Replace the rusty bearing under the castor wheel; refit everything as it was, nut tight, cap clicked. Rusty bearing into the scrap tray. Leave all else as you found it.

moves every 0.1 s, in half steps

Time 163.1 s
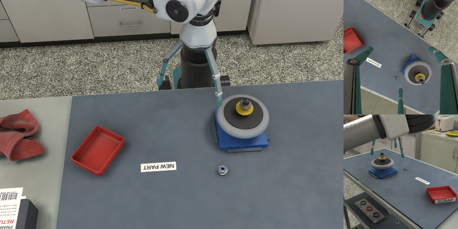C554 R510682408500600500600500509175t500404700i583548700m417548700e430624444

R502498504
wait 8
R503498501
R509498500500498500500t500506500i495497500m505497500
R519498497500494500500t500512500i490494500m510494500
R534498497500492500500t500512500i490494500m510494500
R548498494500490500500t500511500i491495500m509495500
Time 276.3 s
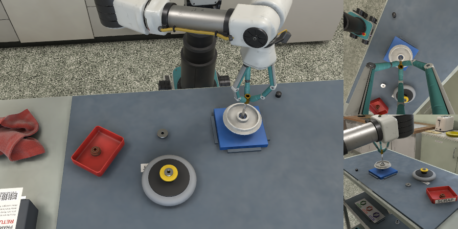C554 R545691401500600500506500400010t500489699i509506699m489507699e463636431

hold
hold
R502514504
R502530504
R502552504
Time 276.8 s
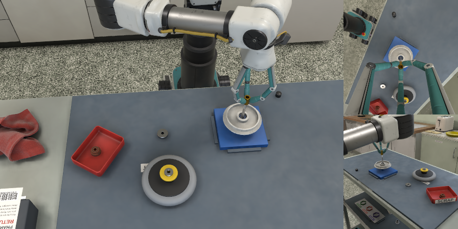C554 R545693401500600500506500400010t500489699i509506699m489507699e463637430

R504562503
R504568503
R501568502
R501564502i489497496
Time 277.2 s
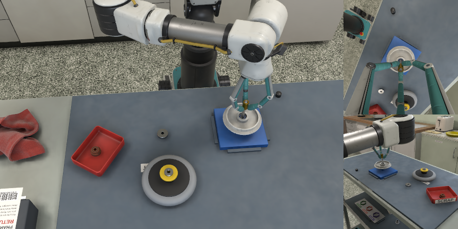C554 R545703401500600500506500400009t500490698i508504698m488507699e462642430

R500550500t499508497m517490493
R501526502t500506498i492496497m513494496
hold
hold
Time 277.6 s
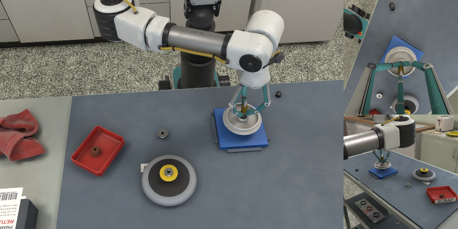C554 R545709401500600500506500400003t500494697i505502697m490505698e461645430

hold
hold
R501504502500502500500t500503499i496499499m507497498
R501502502500504500500t500499500i499500500m500499500
R501500502500502500500i501501500m499500500
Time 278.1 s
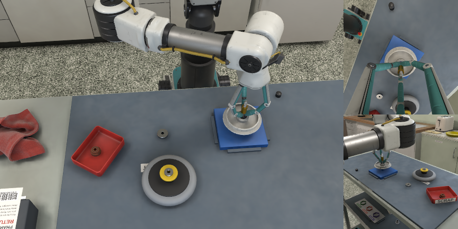C554 R545709401501600500505500400004t500493698i506502697m489506699e461645430

R501496502501498502500t500498500i501501500m499501500
R501484502t500498500i502501500m499501500
R501474502t500497500i502502500m498501500
R503466501t500490501i510506501m492505500
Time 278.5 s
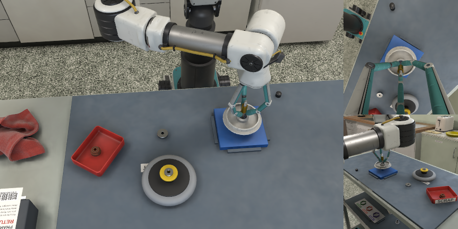C554 R545707401500600500506500400010t500489698i509504697m488507699e462645430

R502466504t500487501i512508501m491505500
R502474504t500489501i510507501
Rt500494501i505504501m497502501
hold
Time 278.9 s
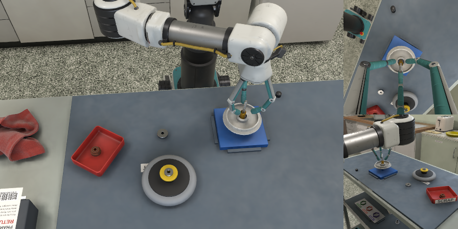C554 R545704401500600500506500400034t500476699i520512699m479512699e462643430

hold
hold
R503480501t500494500i505503500m495503500
R503462501t500489500i510506500m490506500
R503434501t500484500i514508500m486508500
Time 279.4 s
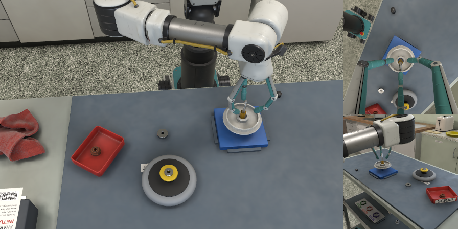C554 R545701401500600500506500400046t500470700i525515699m475514700e462641430

R499418503t500483500i515509500m485509500
R487410491t500483500i516509500m485509500
R468416476t500483500i516509500m484509500
R439444452500502500500t500483500i516509500m484509500
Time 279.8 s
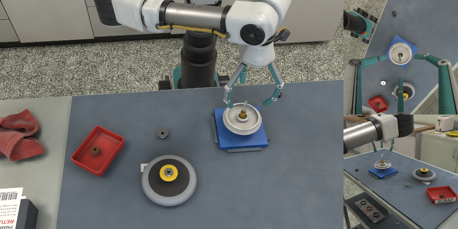C554 R542687398500600500506500400096t500445700i547527699m453527700e462635431

R413476431t500483500i515509500m484509500
R397506417t500483500i515509500m485509500
R391522415t500483500i515509500m485509500
R391530415t500483500i515509500m485509500
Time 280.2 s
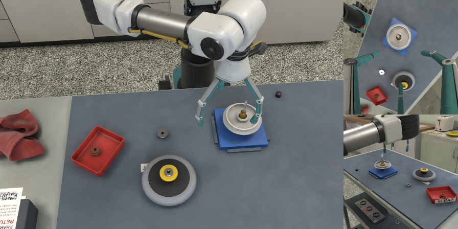C554 R526687385500600501506501400142t500423700i567539700m433539700e454635432

R391532415t500483500i515509500m485509500
R393534414t500484500i514508500m486508500
R396538415
R397544417
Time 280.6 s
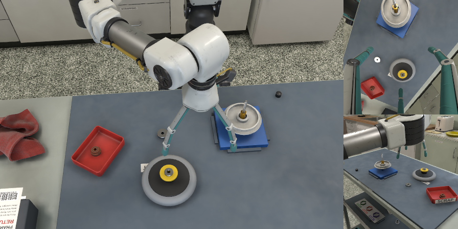C554 R508693371500600501506501400175t500404700i583548700m417548700e447638433

R401552421m499500500
R413564431498502501500
R431568445
R455562467
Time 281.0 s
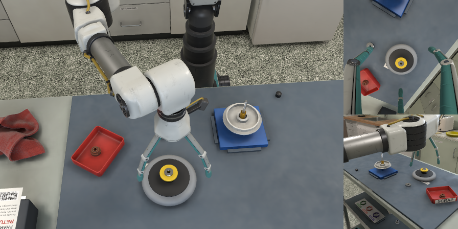C554 R494704360500600501505501400175t500404700i583548700m416548700e445643433

R476548483
R493528495
R500514500
hold
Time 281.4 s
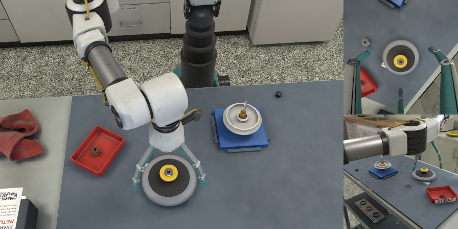C554 R492709358500600500505500400175t500404700i583548700m416548700e444646433

R502500504
hold
hold
R502508504
R502522504
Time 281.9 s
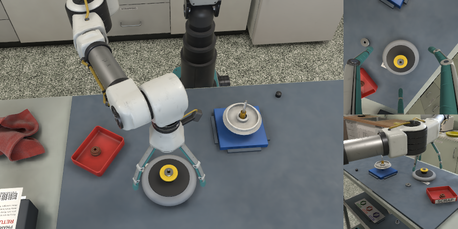C554 R492710358500600500505500400175t500404700i583548700m416548700e444646433

R501546502
R501564502
R501572502
R502570504
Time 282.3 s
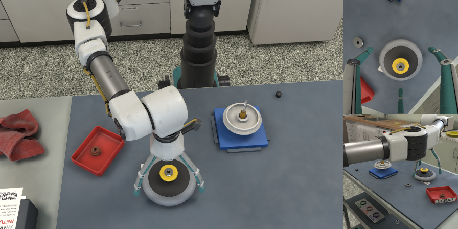C554 R491720358500600500505500400175t500404700i583548700m416548700e443651433

R504554503
R504538503
hold
R502508504
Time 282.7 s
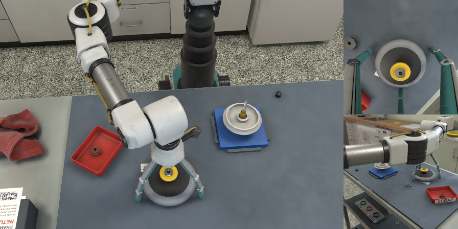C554 R492727358500600500505500400175t500404700i583548700m416548700e443655433

hold
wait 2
Rt500503500i498499500m502499500
Rt500505500i496497500m504498500
hold
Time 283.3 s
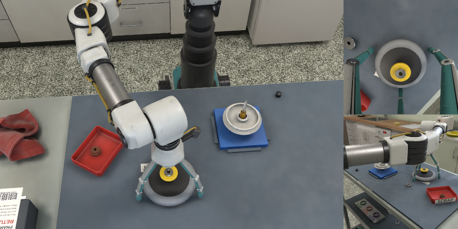C554 R492727358500600500505500400171t500408700i579546700m420546700e443655433

Rt500504500i497498500m503498500
Rt500504500i496498500m503498500
Rt500504500m503498500
Rt500504500i497498500m503499500
Rt500504500i497498500m503499500
Rt500504500i497498500m503499500
Rt500504499i497498499m503498499
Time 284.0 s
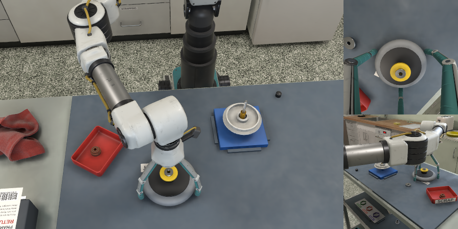C554 R492727358500600500505500400154t500418700i572541700m426543700e443655433

Rt500504499i497498499m503498499
Rt500504500i496498500m503498500
Rt500506500i495498500m504497500
Rt500506500i495497500m505497500
Rt500501500i499500500
Rt500506501i494496501m505497501
Rt500515502i482489503m517491503
Rt500525502i470482502m528484503
R501494502t500528502i466480502m532482502
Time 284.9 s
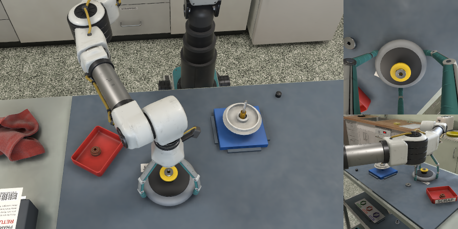C554 R492727358500600500505500400142t500423699i567539699m432539700e443655433

R501478502
R504458503
R508422507t500525502m531481502
R516392514
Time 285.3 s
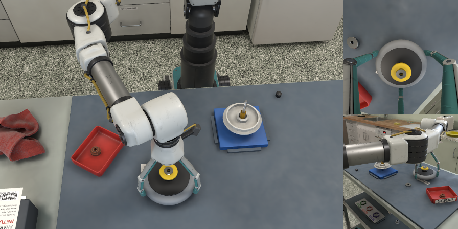C554 R492723358500600500505500400142t500424699i567540700m433540700e443653433

R530372525
R545368538
R565380555
R580396568
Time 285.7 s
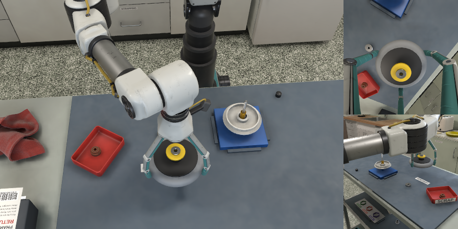C554 R498703362500600500505500400142t500424699i567540700m432539700e444643434

R594418578e521460501
R602436586
R608454589
R610466593
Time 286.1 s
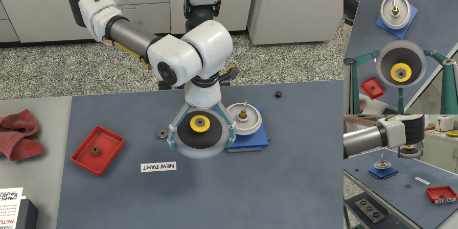C554 R514691375500600500505500400142t500424699i567540700m432539700e448637433

R613474594
R613476594
R616480595i468479501m532482502
R609490591
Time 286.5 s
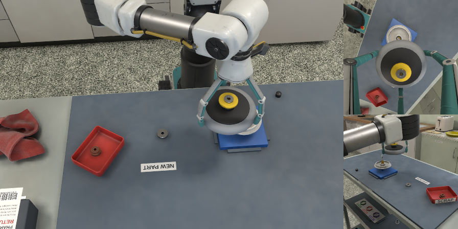C554 R532688390500600500505500400142t500424699i567540700m432539700e456635432

R591518576
R564546553
R535556530
R513548514
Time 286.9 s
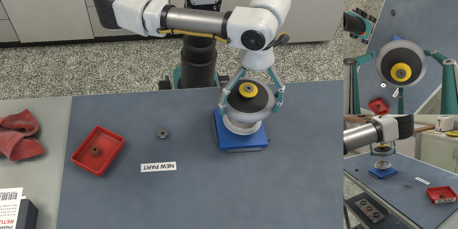C554 R544693400500600500505500400142t500424699i567539699m433540700e462638430

R505530506
hold
R502504504
hold
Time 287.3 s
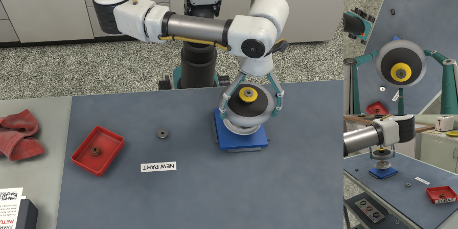C554 R545698401500600500505500400142t500424699i567539699m433540700e462640430

hold
hold
R502500504
R503504505
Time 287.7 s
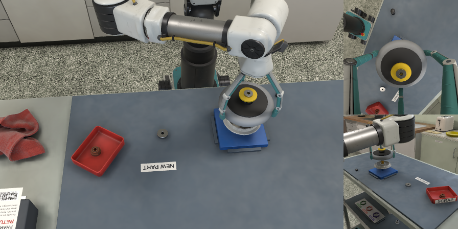C554 R545698401500600500505500400142t500424699i567539699m433540700e462640430

R503512505
R502516504
R502518504
R502520504
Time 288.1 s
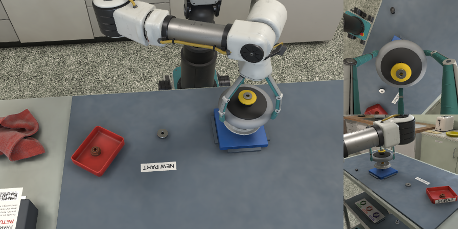C554 R545701401500600500505500400142t500424699i567539699m433540700e462642430

R500518504
R499516503
R501512502
R503510501
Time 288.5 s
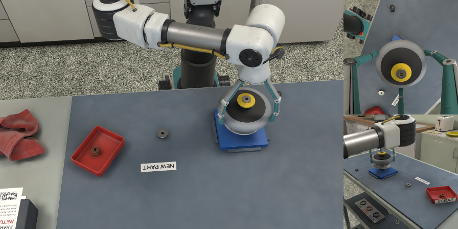C554 R544705401500600500505500400142t500424699i567539699m433540700e461644430

R504508503
R504506503
R504504503
R502504504
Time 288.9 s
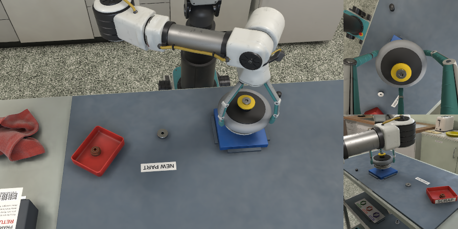C554 R545706401500600500505500400142t500424699i567539699m433540700e461645430

R502504504
R500504504
R501504502
R501504502
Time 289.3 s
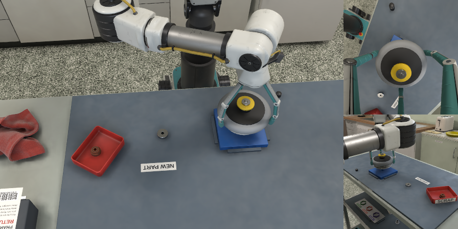C554 R545708401500600500505500400142t500424699i567539699m433540700e461645430

R501506502
R501508502
R501512502
R503514501
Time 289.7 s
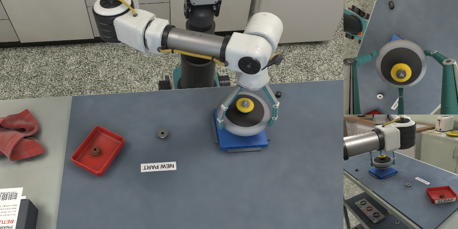C554 R545710401500600500505500400142t500424699i567539699m433540700e461646430

R504518503
R504518503
R502518504
R501516502
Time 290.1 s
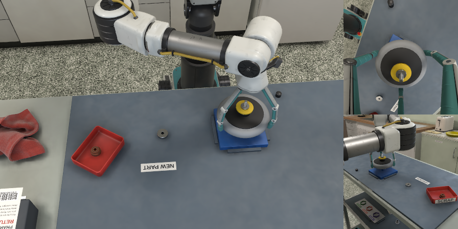C554 R545713401500600500505500400142t500424699i567539699m433540700e461648430

hold
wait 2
R501508502t501522502i473483502m527483502
Rt501512503i481488504m517489504
Rt501495503i499499504m500499504
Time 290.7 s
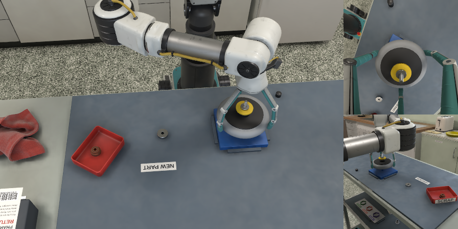C554 R545713401500600500505500400142t500424699i567539700m432540700e461648430

Rt500486501i510505501m489506501
Rt500487500
R502500504t500485498i514508497m487508497
Ri509505498
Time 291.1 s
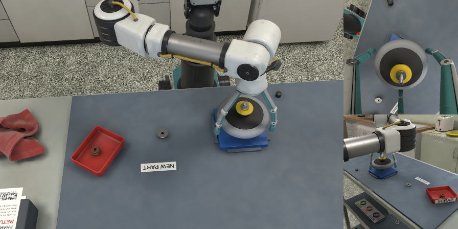C554 R545714401500600500505500400169t500408700i578545701m421546701e461649430

hold
hold
R501484502
R502466504
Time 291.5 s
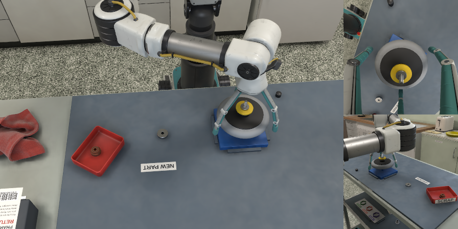C554 R545714401500600500505500400175t500403700i583548699m417548700e461649430

R503440501
R504424503
R503426501
R501442502e504466503
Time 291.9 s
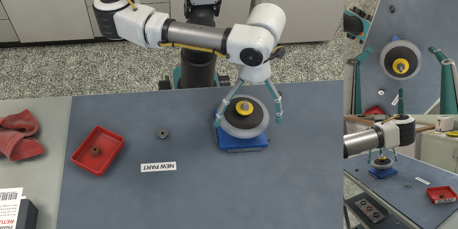C554 R545702401500600500505500400175t500403700i583548699m417548700e461643430

R502464504
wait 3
R501498502
hold
R501488502t500506500i495497500m505497500
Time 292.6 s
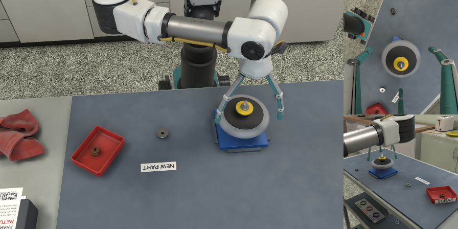C554 R545699401500600500505500400175t500403700i583548699m417548700e462640430

R501472502500496500500t500512500i490494500m510494500
R499446503500492500500t500511500i489494500m510494500
R496424502500488500500t500511500i490494500m510494500
R470424499500486500500t500511500i490494500m510494500
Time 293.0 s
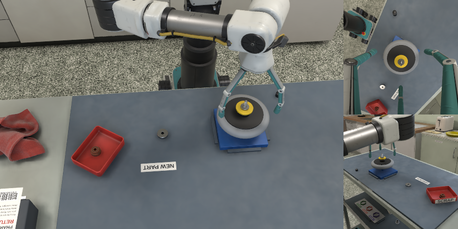C554 R544693401500600500508500400152t500417700i571541700m429541700e462637431

R429446497500486500500t500511500i490494500m510494500
R389476492500486500500t500511500i490494500m510494500
R364500491500484500500t500511500i490494500m510494500
R356514488500484500500t500511500i490494500m510494500
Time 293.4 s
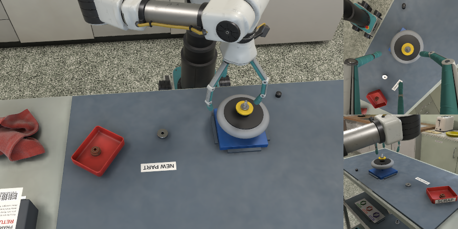C554 R530687399501600500516500401122t500432700i558533699m442533700e450636433

R357520490500484500500t500511500i489494500m510494500
R360530491501486502500t500511500i489494500m510494500
R364540491501486502500t500511500i489494500m510494500
R373558491499486503500t500511500i490494500m510494500
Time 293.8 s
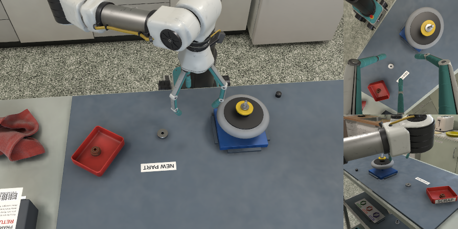C554 R506691398501600500525500403092t500446700i545526699m454526700e430640440

R385578492499484503500t500512499i490494493m510494495e408538549
R408600494501484502500t500512489i490494483m511494485
R434620497501484502500t500512479i490494474m510494476
R462630499500486500500t500512471i491495476m510495474
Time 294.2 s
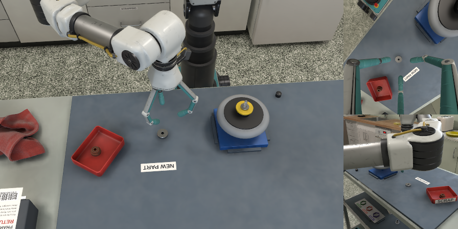C554 R489706396500600500533500406058t500463689i530517683m470517685e418647447

R485628501500486500500t500507488i499500500m502499497
R496608502500484500500t500506498i494497497m506497497
R501580502498484501500t500502495i498499495m502499495
R501550502498486501500t500501497i497498497m503498497
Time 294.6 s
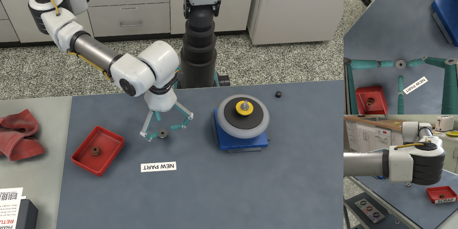C554 R487726396500600501542500409041t500472674i523513672m477513673e415656448

R502526504t500505495i495497499m506497498
R502510504t500500497i501500497m499500497
Rt500501498i498499496m501499497
Rt500503498i499500497m500500497
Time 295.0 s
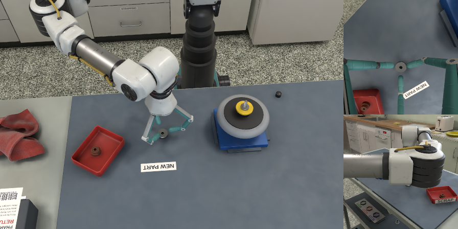C554 R487729396500600500545500411039t500473668i522513668m478512669e415657449

Rt500499499i502501499m498502498
Rt500498499m497502498
hold
R503500501
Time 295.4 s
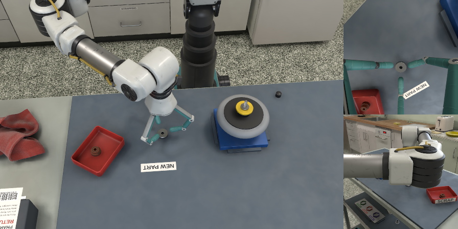C554 R487729396500600500545500411042t500472667i524513667m476514667e415657449

R503510501
R502522499
R502530499
R502530499
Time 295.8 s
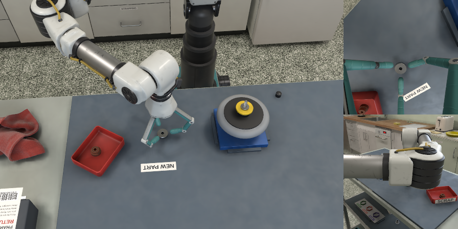C554 R487732396500600500545500411043t500472667i524514667m475514667e415659448

hold
hold
R502500504
hold
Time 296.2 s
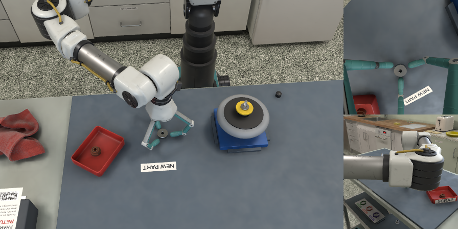C554 R487735395500600500545500411043t500472667i524514667m475514667e415660448

hold
hold
Rt500505500i496498500m504498500
hold
Rt500505500i496498500m504498500
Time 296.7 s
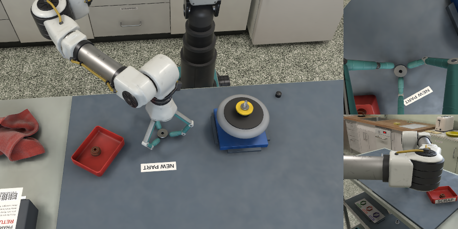C554 R487735396500600500545500411036t500476667i521512667m478513667e415660448

Rt500505500i496498500m504498500
Rt500505500i496498500m504497500
Rt500505500i496498500
Rt500501500i499499500m500499500
